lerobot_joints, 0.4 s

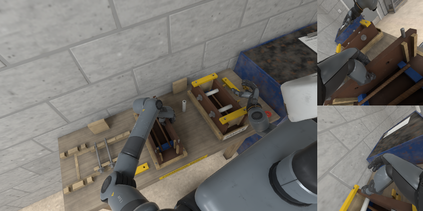R joints -39 32 -7 107 -78 -41 -159, 423 -435 193, 98 3 -21, 3 -100 -1, 61, tips 17 8 124, 27 85 125, 6 86 124, -13 40 66. L joints 39 23 -50 85 73 -69 -57, 506 -34 103, 2 1 -100, 25 97 1, 11, tips 17 -30 123, 25 -59 124, 6 -57 124, -13 -56 121. Torso joints 824. Base. Camera 99 185 931, 52 -23 -82, -53 -84 -10
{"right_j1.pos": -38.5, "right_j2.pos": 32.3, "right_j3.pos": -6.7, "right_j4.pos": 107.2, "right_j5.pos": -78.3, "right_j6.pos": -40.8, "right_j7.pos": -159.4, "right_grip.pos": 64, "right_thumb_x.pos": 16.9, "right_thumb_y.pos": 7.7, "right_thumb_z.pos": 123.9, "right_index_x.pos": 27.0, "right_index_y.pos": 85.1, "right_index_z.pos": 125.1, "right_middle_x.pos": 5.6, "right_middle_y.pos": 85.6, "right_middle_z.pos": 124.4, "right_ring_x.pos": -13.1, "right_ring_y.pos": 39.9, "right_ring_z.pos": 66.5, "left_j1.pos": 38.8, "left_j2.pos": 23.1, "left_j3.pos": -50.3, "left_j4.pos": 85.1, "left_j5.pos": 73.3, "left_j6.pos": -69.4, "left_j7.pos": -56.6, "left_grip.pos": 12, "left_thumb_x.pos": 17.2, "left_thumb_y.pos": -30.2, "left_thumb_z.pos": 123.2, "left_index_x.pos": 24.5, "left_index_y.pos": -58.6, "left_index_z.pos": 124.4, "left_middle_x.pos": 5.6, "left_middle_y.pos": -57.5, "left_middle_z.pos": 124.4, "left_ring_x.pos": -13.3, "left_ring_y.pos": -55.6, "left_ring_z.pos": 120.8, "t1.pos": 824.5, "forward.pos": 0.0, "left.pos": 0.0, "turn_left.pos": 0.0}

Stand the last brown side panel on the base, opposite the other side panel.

{"right_j1.pos": -38.6, "right_j2.pos": 32.3, "right_j3.pos": -6.7, "right_j4.pos": 107.3, "right_j5.pos": -78.4, "right_j6.pos": -40.8, "right_j7.pos": -159.3, "right_grip.pos": 64, "right_thumb_x.pos": 17.0, "right_thumb_y.pos": 7.3, "right_thumb_z.pos": 123.8, "right_index_x.pos": 26.6, "right_index_y.pos": 85.3, "right_index_z.pos": 125.0, "right_middle_x.pos": 5.6, "right_middle_y.pos": 85.6, "right_middle_z.pos": 124.4, "right_ring_x.pos": -13.1, "right_ring_y.pos": 39.9, "right_ring_z.pos": 66.6, "left_j1.pos": 39.5, "left_j2.pos": 21.9, "left_j3.pos": -50.4, "left_j4.pos": 82.1, "left_j5.pos": 74.4, "left_j6.pos": -69.7, "left_j7.pos": -57.9, "left_grip.pos": 0, "left_thumb_x.pos": 21.6, "left_thumb_y.pos": -70.1, "left_thumb_z.pos": 103.2, "left_index_x.pos": 22.5, "left_index_y.pos": -35.1, "left_index_z.pos": 112.8, "left_middle_x.pos": 5.6, "left_middle_y.pos": -46.7, "left_middle_z.pos": 119.4, "left_ring_x.pos": -12.8, "left_ring_y.pos": -48.7, "left_ring_z.pos": 117.8, "t1.pos": 824.6, "forward.pos": 0.0, "left.pos": 0.0, "turn_left.pos": 0.0}
